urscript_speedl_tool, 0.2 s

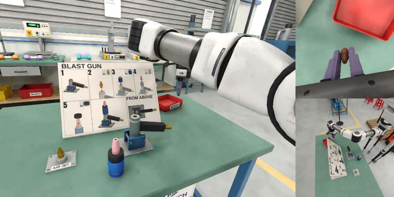R 182 243 740, 0 100 -1, 24 1 97, 17. Base. Camera 373, 2 37 93, 100 -6 0

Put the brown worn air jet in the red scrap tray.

speedl(in_tool([0.099, 0.175, 0.093, 0.01, 0.00, 0.36]), a=5)
rq_move(255)
set_base([0.000, 0.000, 0.00])
